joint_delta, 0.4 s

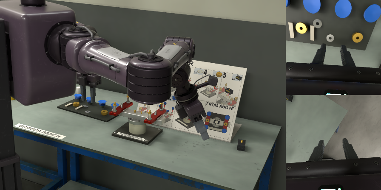R joints 92 96 -92 133 -79 -23 -26, 388 -404 183, 37 -21 -91, -49 -87 0, 44. L joints 104 59 -125 115 -66 -5 -14, 410 270 75, 4 1 -100, 38 -93 0, 35. Torso joints 766. Base. Camera -486 -1145 714, 61 71 -35, 77 -64 3

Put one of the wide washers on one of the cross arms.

R502500502501496502502500 L469511511466504514459500 T499 B500500500
